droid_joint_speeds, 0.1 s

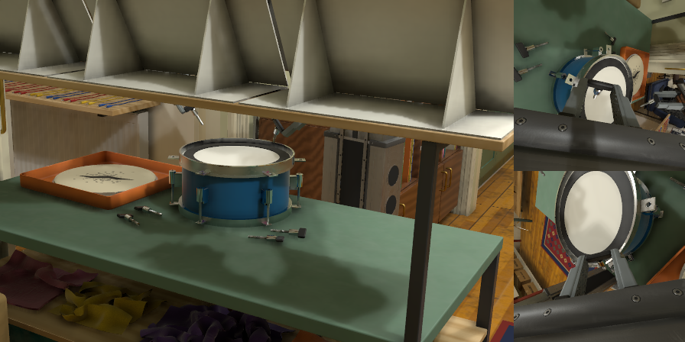R joints 110 40 -125 111 -28 27 -57, 479 -135 1052, -14 64 -76, 67 -50 -54, 35. L joints 96 56 -105 125 -33 -9 -24, 516 177 1058, 38 -62 -69, -8 -76 64, 35. Torso joints 798. Base. Camera 1733 1101 1386, -75 -61 -27, -64 77 3

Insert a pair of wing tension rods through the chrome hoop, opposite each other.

[-0.08, 0.01, -0.09, 0.00, 0.11, 0.26, -1.57, 1.00, -0.05, 0.01, -0.04, 0.17, 0.12, -0.22, -1.35, 1.00, 0.002, 0.000, 0.000, 0.00]
